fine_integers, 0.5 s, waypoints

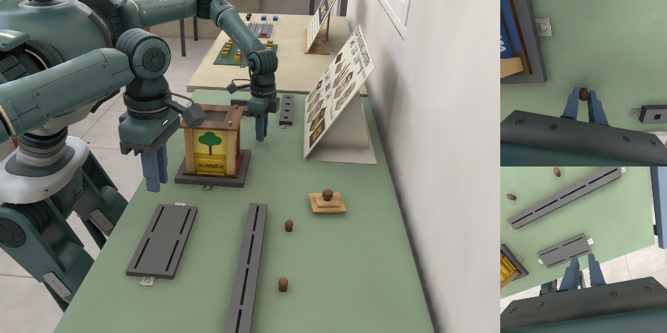R 346 -334 214, 0 0 -100, -18 -98 0, 18. L 470 224 30, 0 1 -100, 26 97 0, 17. Base. Camera 564 -963 621, -9 86 -51, 99 11 1
34557,-33433,21446,-31267,2760,-41,1795,46951,22433,2959,-4075,-31097,-72,1724,0,0,0

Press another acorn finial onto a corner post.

34528,-33441,21452,-31267,2760,-43,1794,46311,21284,13762,-3160,-31168,-59,28,-2,2,-2
